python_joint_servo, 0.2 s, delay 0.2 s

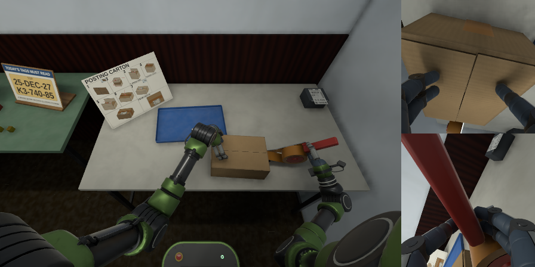R joints 53 3 71 119 -84 36, 537 -483 174, 99 3 -15, -11 -50 -86, 17, tips 0 -16 144, 12 16 146, -12 22 147. L joints -29 15 87 -3 -59 -138, 560 -104 124, -3 -42 -90, 100 5 -5, 77, tips 0 47 146, 12 -47 147, -12 -48 147. Torso joints 665. Base. Head 0 55. Camera 102 -2 900, 57 0 -82, 0 -100 0
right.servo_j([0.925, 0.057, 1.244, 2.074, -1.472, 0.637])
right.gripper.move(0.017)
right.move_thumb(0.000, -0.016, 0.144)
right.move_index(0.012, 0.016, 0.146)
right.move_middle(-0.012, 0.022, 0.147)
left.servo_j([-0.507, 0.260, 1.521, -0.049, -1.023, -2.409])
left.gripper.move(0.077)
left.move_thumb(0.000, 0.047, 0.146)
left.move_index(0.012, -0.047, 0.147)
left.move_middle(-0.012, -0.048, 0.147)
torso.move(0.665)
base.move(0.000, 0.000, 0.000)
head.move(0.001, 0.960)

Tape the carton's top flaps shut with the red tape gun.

right.servo_j([0.917, 0.032, 1.325, 2.085, -1.429, 0.706])
right.gripper.move(0.002)
right.move_thumb(0.000, 0.003, 0.136)
right.move_index(0.012, 0.000, 0.139)
right.move_middle(-0.012, -0.002, 0.138)
left.servo_j([-0.506, 0.262, 1.497, -0.047, -1.014, -2.408])
left.gripper.move(0.086)
left.move_thumb(0.000, 0.056, 0.146)
left.move_index(0.012, -0.048, 0.148)
left.move_middle(-0.012, -0.048, 0.146)
head.move(0.003, 0.960)
